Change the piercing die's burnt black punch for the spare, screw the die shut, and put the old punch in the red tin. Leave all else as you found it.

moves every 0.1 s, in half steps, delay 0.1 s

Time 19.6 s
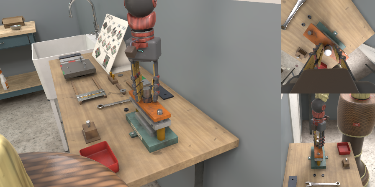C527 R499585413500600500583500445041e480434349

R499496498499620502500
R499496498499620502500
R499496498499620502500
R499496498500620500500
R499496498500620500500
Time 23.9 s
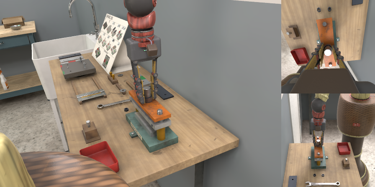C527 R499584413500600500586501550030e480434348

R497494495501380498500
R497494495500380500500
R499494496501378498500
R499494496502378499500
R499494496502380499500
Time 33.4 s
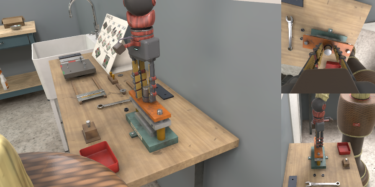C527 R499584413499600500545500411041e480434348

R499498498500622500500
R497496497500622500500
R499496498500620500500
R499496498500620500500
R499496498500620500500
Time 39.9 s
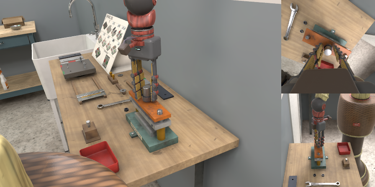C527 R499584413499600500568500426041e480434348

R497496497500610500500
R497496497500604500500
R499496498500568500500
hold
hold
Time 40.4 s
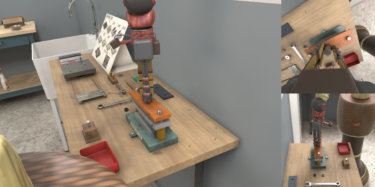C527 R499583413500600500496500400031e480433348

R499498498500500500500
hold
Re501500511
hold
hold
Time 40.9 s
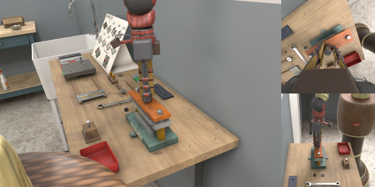C527 R499583413500600500496500400030e480433348

hold
R499496498500458500500
R499496498500414500500
R499496498501390498500
R499496498502390499500
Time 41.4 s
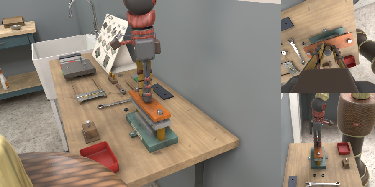C527 R499583413500600500532500405030e480433348

R499494498502390501500
R499494498500390500500
R499494498500390500500
R499494498502390501500
R497494497502390499500
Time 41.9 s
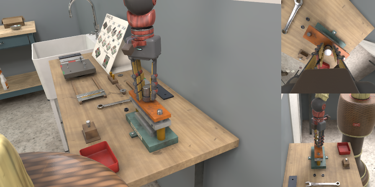C527 R499583413500600500596500472030e480433348

R497494495501390498500
R497492495500390500500
R497492495501390498500
R497492495501388498500
R497492495501388498500
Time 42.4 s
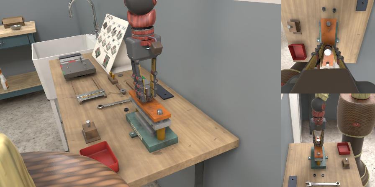C527 R499583413499600500578500562030e480433348

R497492495501390498500
R497492497501390498500
R499494496500390500500
R499494498500396500500
R499496498500432500500
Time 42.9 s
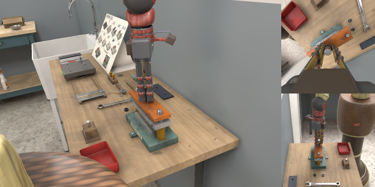C527 R499583413500600500494500600030e480433347

hold
hold
R499494498500500500500
hold
hold
R499486498
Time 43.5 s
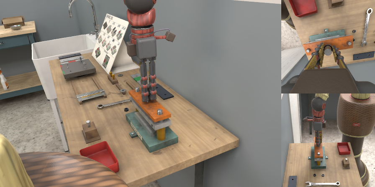C527 R499583413499600500473500596030e480433348

R495474496500504500500
R477464500500528500500
R454460501500556500500
R419472506500576500500
R395488510500586500500
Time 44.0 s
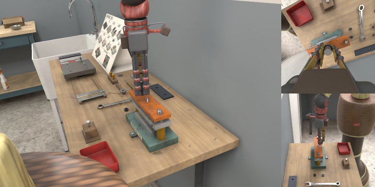C527 R491576414500600500506500600030e474428345

R388512512499592502500
R400534509499594502500
R428568504499592502500
R456596502499590502500
R481614501501580502500
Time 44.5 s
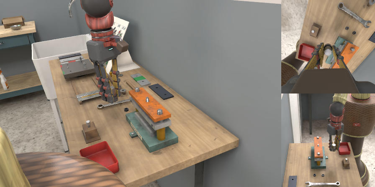C527 R469588416501600499575500566030e464436352

R494616498501564502500
R501602498502538501500
R501580496502516501500
R501552496
R501530496502500501518
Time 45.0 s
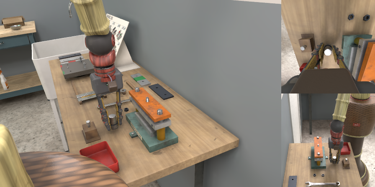C527 R468612416500600499591500540030e464452362

hold
hold
hold
hold
hold
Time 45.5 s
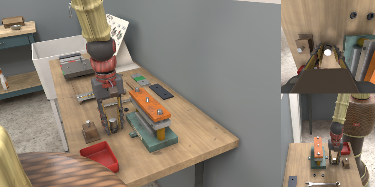C527 R468614416500600500591500541044e464454363

hold
hold
hold
R501498498
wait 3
R499474498
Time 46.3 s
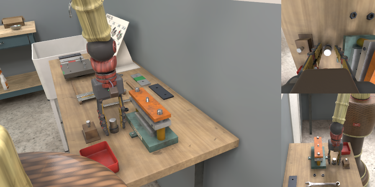C527 R468614416500600500591500541049e464454363

R499448498500500500528
R500414500
R502396494
R507382498
R516384494
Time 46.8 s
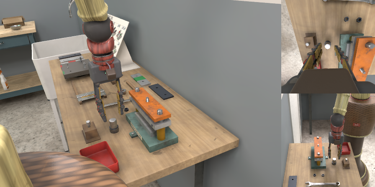C527 R468594416500600501591500541050e464439354

R541400495
R567422490
R593454487
R608480487
R604506486
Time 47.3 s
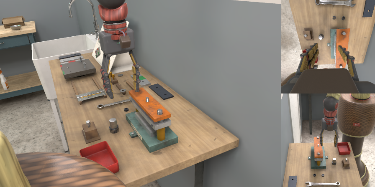C527 R486578414499600500591501541077e473429346

R588522490
R554540493
R523548494
R501540496
R497520497
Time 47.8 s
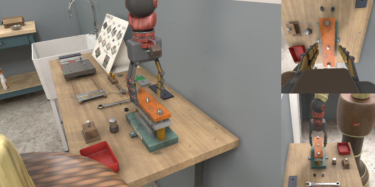C527 R499587413499600499591501541077e480436350

R497506497
hold
hold
R499496498500500500460
R498496499500500500460
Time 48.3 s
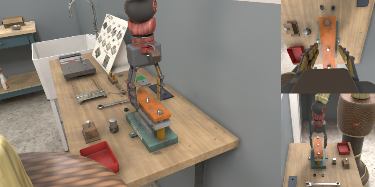C527 R499588413499600500591501541077e480437350

R498496499500500500460
hold
R499496498501500498460
R499496498501500498460
R499496498500500500460
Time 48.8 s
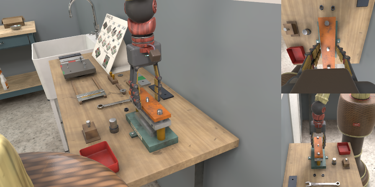C527 R499588413500600500591500541054e480436350

R499496498500500500490
R499496498500500500490
R499496498500500500490
hold
hold
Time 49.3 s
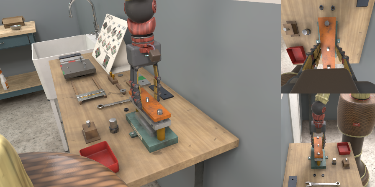C527 R499588413500600500591500541054e480437350

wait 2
R499486498
R499474498
R499454498
R502438499
R522436502
R548442506
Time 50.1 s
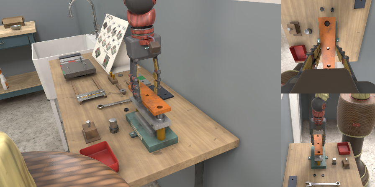C527 R500580413500600499591500541054e480431346

R584462513
R607482520
R613510520
R603532517
R578562512
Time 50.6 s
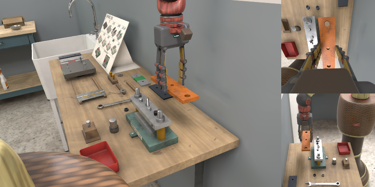C527 R524580418499600499591502541054e493438349

R548588506
R521606500
R507608498
R499596498502500499500
R497576497
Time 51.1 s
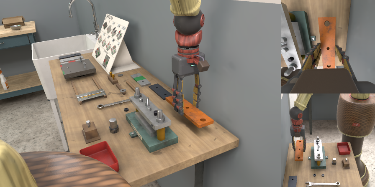C527 R532606419499600499591501540054e501457357

R496544499
R497526497500500500514
R496508499
hold
hold
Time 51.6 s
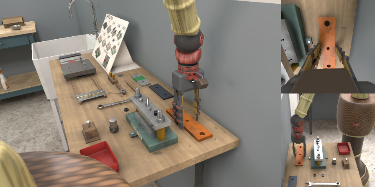C527 R532614419499600500591501540055e502463360

hold
hold
hold
hold
hold
R499476496
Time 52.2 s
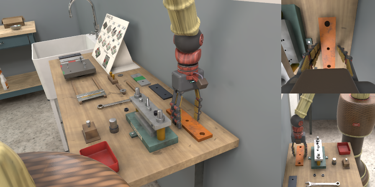C527 R531614419499600500591501540068e502463360

R499452496502500499462
R499420498502502499500
R497400497
R495388496498506499500
R490388493498510501500
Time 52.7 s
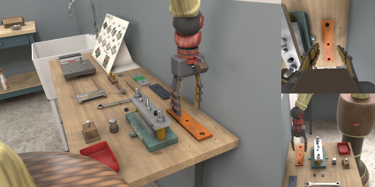C527 R531596419500600501592499539068e499449354

R476396483498514501500
R460406474499514502500
R437436459500514500500
R420464446500516500500
R409488439498516501500
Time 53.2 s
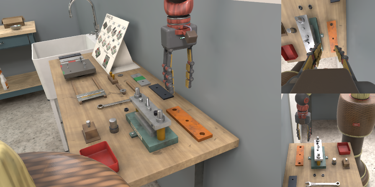C527 R520577411500600501596499527042e490432344

R413498442498514501500
R430510455498512501500
R452518470499512502500
R477512485
hold
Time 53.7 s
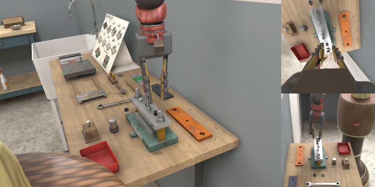C527 R505580401500600500599500517030e483428341

R499496498
hold
hold
hold
R499516498
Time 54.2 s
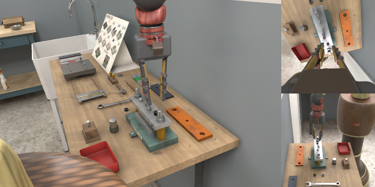C527 R505580401499600500599501517030e483428341

R499536498
R499554496
R500552500501500498500
R497536495
R497512497
